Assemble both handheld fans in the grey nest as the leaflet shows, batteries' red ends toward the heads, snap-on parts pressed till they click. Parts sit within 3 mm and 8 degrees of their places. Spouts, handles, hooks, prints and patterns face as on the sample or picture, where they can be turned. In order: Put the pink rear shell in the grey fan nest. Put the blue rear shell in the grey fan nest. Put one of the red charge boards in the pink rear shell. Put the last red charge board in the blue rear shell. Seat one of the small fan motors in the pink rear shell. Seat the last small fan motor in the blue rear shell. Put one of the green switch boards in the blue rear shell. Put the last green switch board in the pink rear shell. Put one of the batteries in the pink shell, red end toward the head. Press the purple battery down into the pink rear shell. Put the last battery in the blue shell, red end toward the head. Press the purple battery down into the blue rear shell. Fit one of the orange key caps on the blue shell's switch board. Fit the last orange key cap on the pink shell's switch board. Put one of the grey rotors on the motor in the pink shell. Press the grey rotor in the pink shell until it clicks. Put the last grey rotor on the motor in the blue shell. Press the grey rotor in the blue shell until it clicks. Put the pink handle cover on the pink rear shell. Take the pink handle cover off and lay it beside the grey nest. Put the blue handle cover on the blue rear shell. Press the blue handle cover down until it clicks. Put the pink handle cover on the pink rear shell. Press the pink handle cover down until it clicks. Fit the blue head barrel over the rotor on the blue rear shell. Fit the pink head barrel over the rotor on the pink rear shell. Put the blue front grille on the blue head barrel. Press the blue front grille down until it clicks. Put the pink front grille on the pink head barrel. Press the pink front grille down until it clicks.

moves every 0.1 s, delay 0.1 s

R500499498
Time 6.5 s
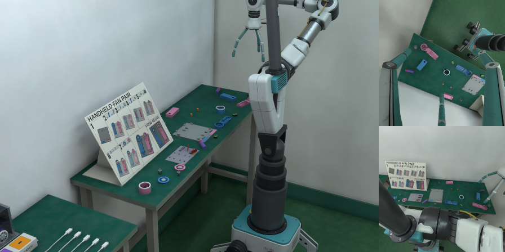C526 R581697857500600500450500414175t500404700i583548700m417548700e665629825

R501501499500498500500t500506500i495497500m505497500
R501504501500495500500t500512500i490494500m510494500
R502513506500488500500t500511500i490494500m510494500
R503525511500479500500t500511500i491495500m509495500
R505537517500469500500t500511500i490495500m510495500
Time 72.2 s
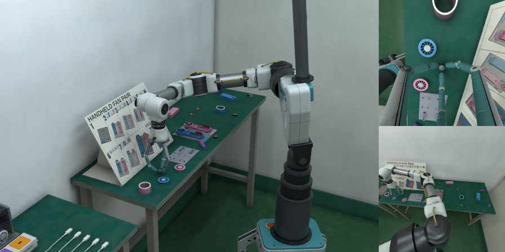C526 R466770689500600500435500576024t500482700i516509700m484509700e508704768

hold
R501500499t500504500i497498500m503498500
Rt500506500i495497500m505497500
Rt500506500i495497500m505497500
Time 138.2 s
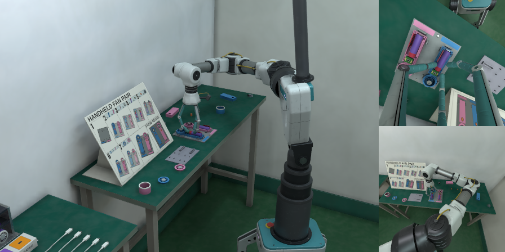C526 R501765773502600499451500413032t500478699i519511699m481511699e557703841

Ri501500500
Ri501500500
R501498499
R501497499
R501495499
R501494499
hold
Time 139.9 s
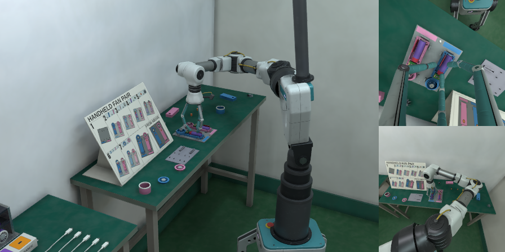C526 R506765775500600500451500413032t500478699i520511699m481511699e561702844

R503505500
R501506499
R501506499
R501507500
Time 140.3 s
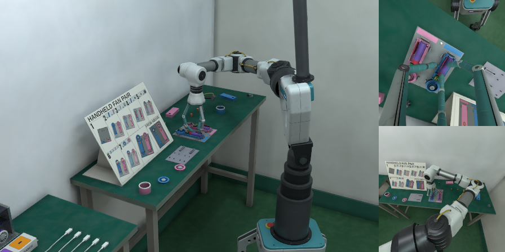C526 R506766775500600499451499413032t500478699i519511699m480511699e562702844

R501508500
R501509500i501501501
Rm500501501
R501508500i501502502
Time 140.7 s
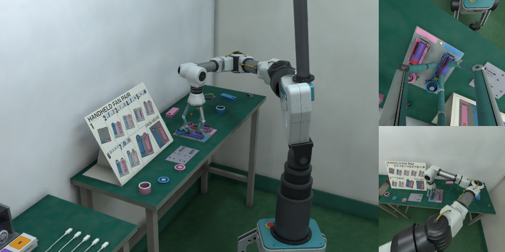C526 R506767775499600499451499413031t500478699i519510698m480510698e562703844

Rm500502502
Ri501503503
hold
Rm501503502
Ri501504503m501503502
Ri502504503
R501507500m501504502
R501503500i502504503m501504502
R501496501
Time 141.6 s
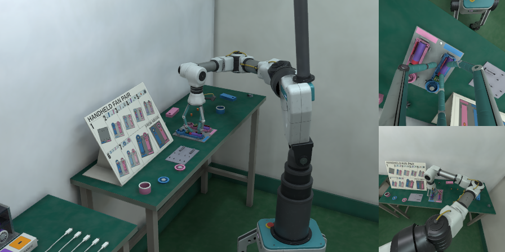C526 R507767775500600499451499413032t500478699i519511699m480511699e562702844

R500485503i502504503e501493501
R500476508t500503500i497499500m504498500e504488503
R499473519t500504500i494495498m505495499
R499480532t500504500i494495498m504495499
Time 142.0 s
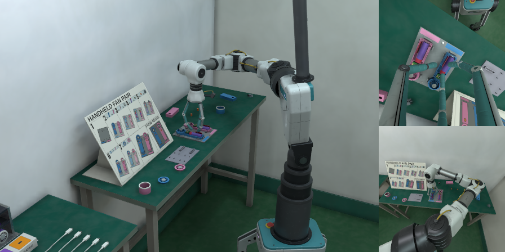C526 R506761778500600500451500413026t500481699i517511700m484511700e563700845

R497491545t500501500i496497499m503497499
R496500554t500505499i492495497m508495497
R495505559t500502501i500499500m500499500
R495507562t500500501m498501501
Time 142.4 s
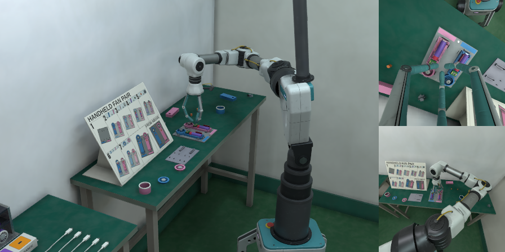C526 R505760794500600499451500413013t500485699i510506698m490506698e574696849

R495507562
R495507563
R495507562
R495507561
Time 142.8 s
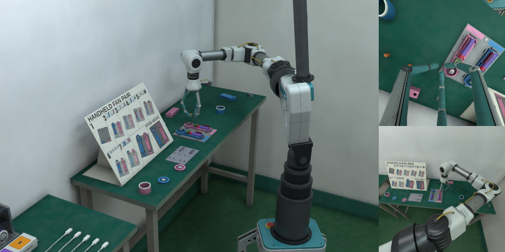C526 R503763815500600499451499413019t500483700i514508700m487508700e584693852

R496507559
R496506553
R497505542
R498504529
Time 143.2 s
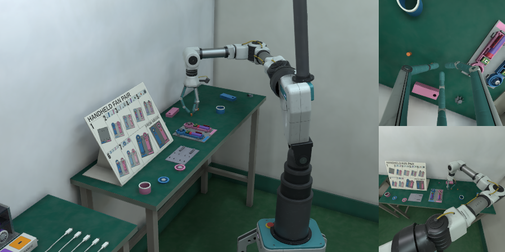C526 R501765832500600499451499413019t500483700i514508700m487508700e588691853

R499504516
R500504507
R501504502
hold
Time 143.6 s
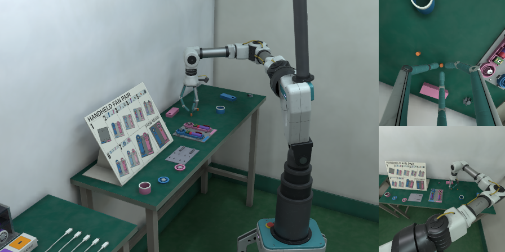C526 R501767837500600499451500413019t500483700i514508700m487508700e589691853

hold
hold
R501501499
R501504499
R501509499
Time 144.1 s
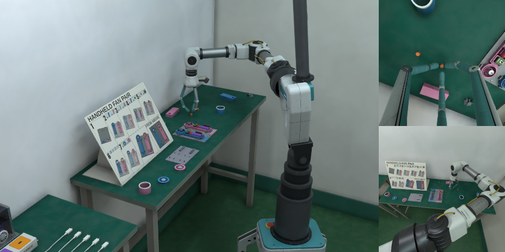C526 R501768837500600500451500413019t500483700i514508700m487508700e589691853

R501512499
R501512499
R501509499
R501505499
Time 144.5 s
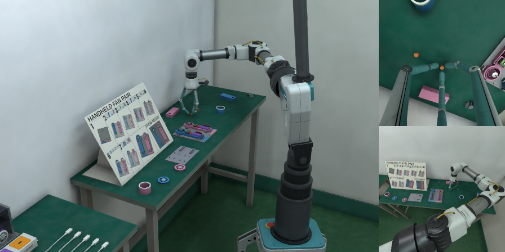C526 R501772837500600500451500413019t500483700i514508700m487508700e589691853

hold
hold
Rt500504500i497499500m503498500
Rt500506500i495498500m505497500
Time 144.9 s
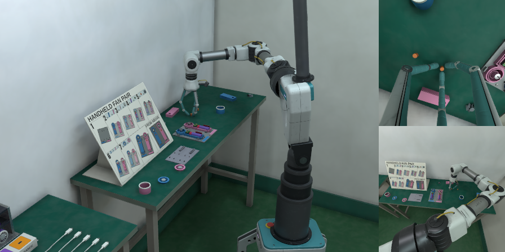C526 R501773837500600500451500413019t500484700i514508700m487508700e589691853

Rt500506500
Rt500506500i496497500m505497500
Rt500501500i499499500m505497500
Rt500504498i495497498m506497498
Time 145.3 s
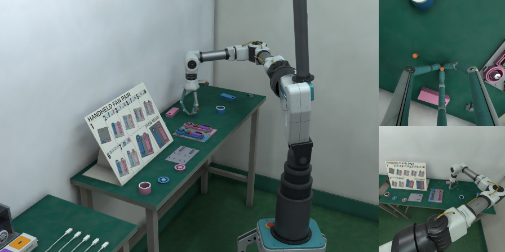C526 R501773837500600500451500413009t500490700i510506700m491506700e589691853

Rt500508496i489494495m510494495
Rt500512495i485492493m514492493
hold
Ri486491494
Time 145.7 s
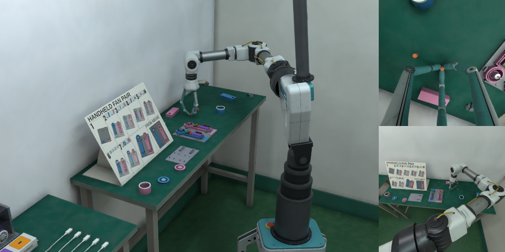C526 R501773837500600500451500413006t500491699i509506699m492505699e589691853

Ri487491494
Rt500510497
hold
hold
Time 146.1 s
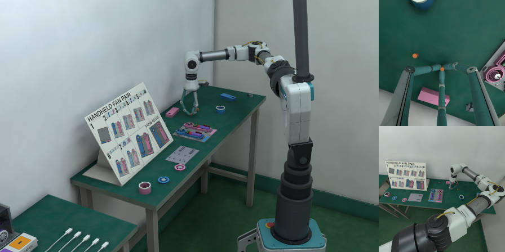C526 R501773837500600500451500413006t500491699i509505699m492505699e589691853

R501495499
R501493498
R500491494501499500500
R500491487501497500500
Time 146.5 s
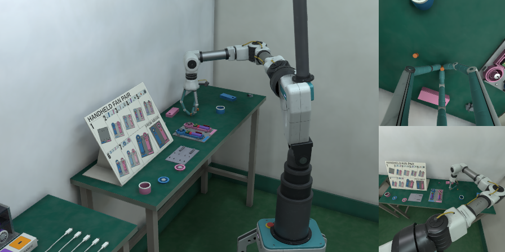C526 R501772837500600500451500413006t500491699i509505699m492505699e589691853

R499489474500494500500
R498486461500491500500
R496481447500487500500
R495478438500484500500
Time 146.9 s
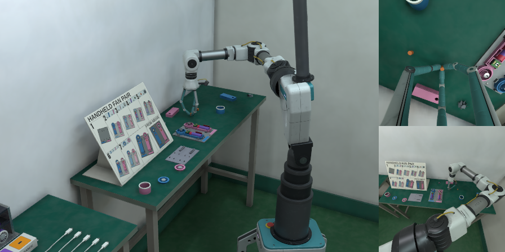C526 R500769829500600500457500410006t500491699i509505699m492505699e585693853

R495477433500483500500e469508492
R496476431500483500500e465508490
R496476430500483500500e462507488
R496479430500482500500
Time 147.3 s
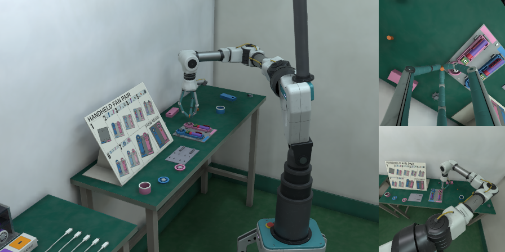C526 R498762807500600500475500403006t500491699i509505699m492505699e574696850

R496487433500483500500
R497496438500484500500
R498507449499487500500
R498514461499490500500
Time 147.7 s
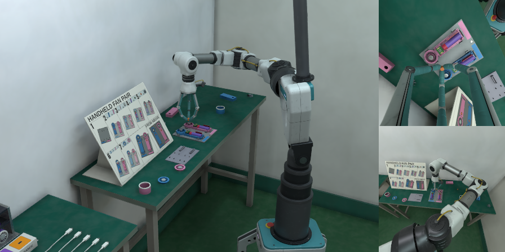C526 R497758786500600501494501400006t500491699i509505699m492505699e561699844

R500516476
R500513487500497500500i486492494m514493494
R501508495
R501504498
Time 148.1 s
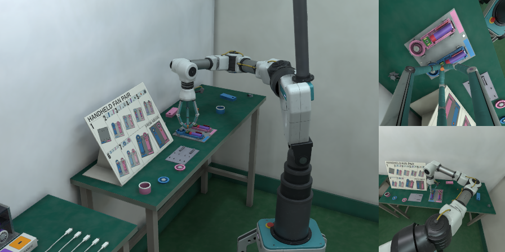C526 R496763778500600500501500400006t500491699i509505699m492505699e557702841

R501502499
hold
hold
hold
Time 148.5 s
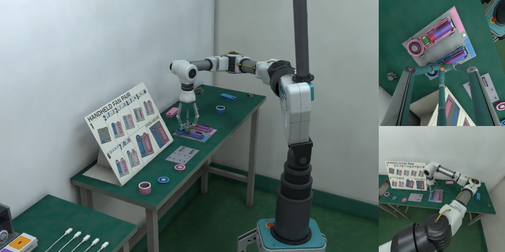C526 R496764778500600500501500400006t500491699i509505699m492505699e557702841

R501500499
R502500499499500500500
R502502499
R502503499
R501504499
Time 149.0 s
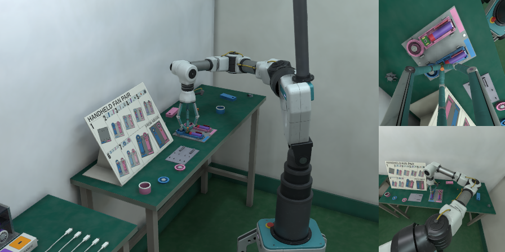C526 R496765778500600499501499400006t500491699i509505699m492505699e558702842

R501505499
R501505499
R501505499
hold
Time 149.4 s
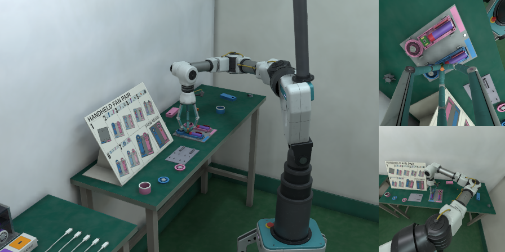C526 R496767778500600499501499400006t500491699i509505699m492505699e558703842

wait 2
R501501499t500505498i493496497m507497497
R501499499t500500501i500500501m500500501
Rt500499500i501500500m499500500
R501498499t500498500i501501500m499501500
R501494499t500498499i502501499m499501499
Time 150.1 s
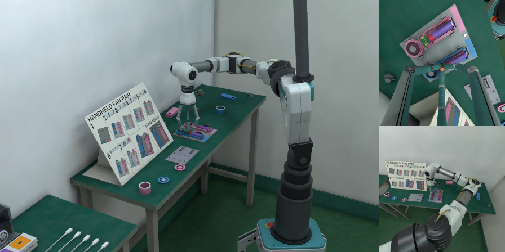C526 R496767778500600499501499400010t500489699i510506699m490506699e558703842

R501488499t500497500i502501500m498501500
R502480502t500498500i502501500
R503476507t500497500i502501500m497502500
R505481520
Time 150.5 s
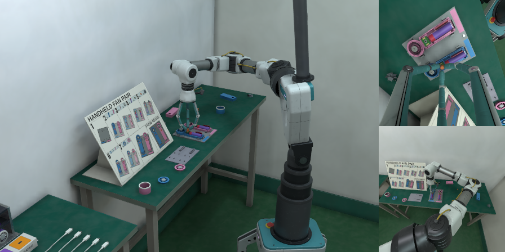C526 R496762779500600499501499400016t500486699i513508699m488507699e558701842

R507489533m498501500
R509497547
R511502557
R512504563
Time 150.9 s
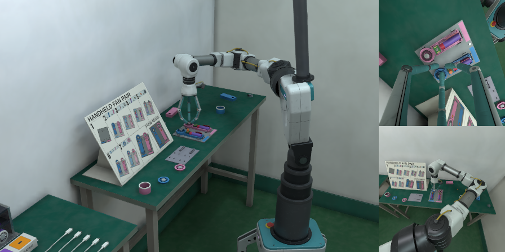C526 R498760790500600499501499400018t500484699i513508699m486508699e565699846

R513505566
R513505567501500500500
R513505567
R513505567
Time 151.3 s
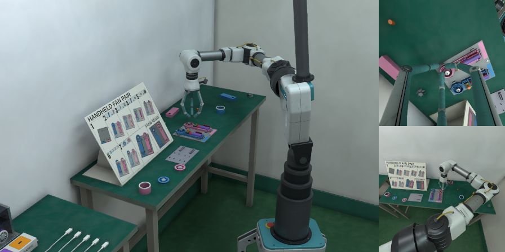C526 R503762814500600499501499400018t500484699i513508699m486508699e583693852

R513505567
R513505567
R513505566
R512505563
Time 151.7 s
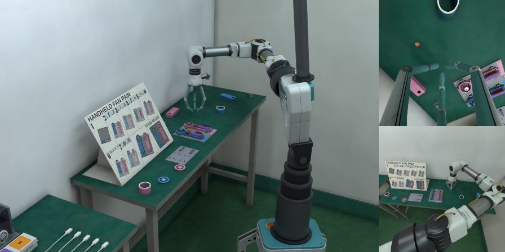C526 R507765836500600499501499400018t500484699i513508699m486508699e594688854

R511504557
R509503544
R507502530
R504502516
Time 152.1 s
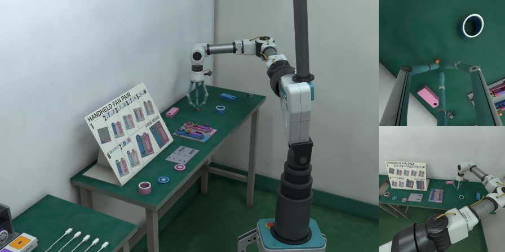C526 R510766852500600499501499400018t500484699i513508699m486508699e599685854

R502503507
hold
R501501500
R501500499
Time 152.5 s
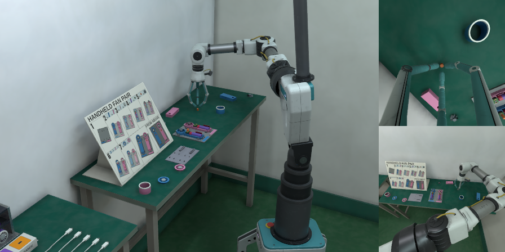C526 R510767854500600500501500400018t500484699i513508699m486508699e599685854

hold
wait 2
R501501499
R501503499
R501508499
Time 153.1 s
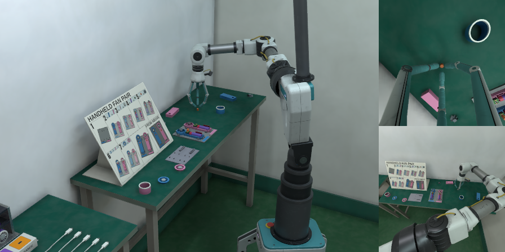C526 R510768854500600500501500400018t500484699i513508699m486508699e599685854

R501512499
R501512499
R501509499
hold
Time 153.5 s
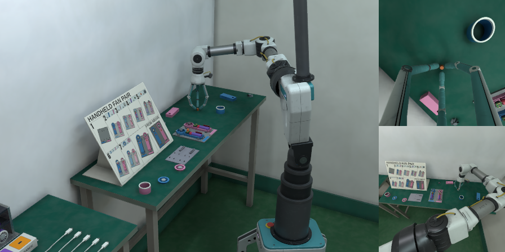C526 R510772854500600500501500400018t500484699i513508699m486508699e599685854

hold
hold
R501499499t500502500i499499500m502499500
Rt500504500i497498500m504498500
hold
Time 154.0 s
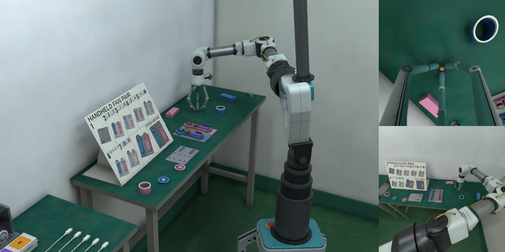C526 R510773854500600500501500400016t500486699i513508699m487507699e599685854

Rt500504500i497498500m504498500
Rt500504500i497498500m504498500
Rt500500501i497498500m504497500
Rt500502499i497498499m503498499
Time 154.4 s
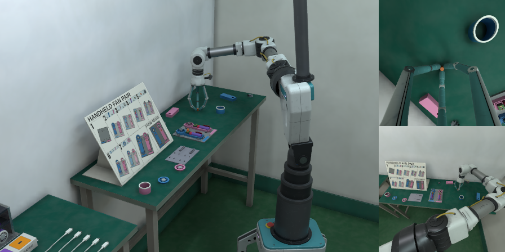C526 R510773854500600500501500400009t500489700i510506699m491506700e599685854

Rt500507497i492495496m508495496
Rt500511495i487493494m513493494
Rm513492494
hold
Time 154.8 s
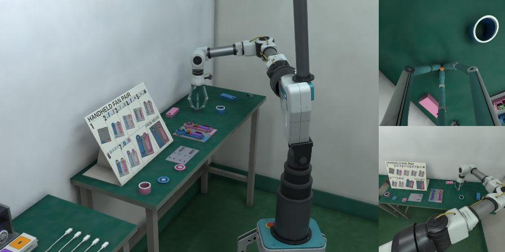C526 R510773854500600500501500400007t500491698i509505699m492505699e599685854

Rt500509497
hold
hold
R501495499
R501493498
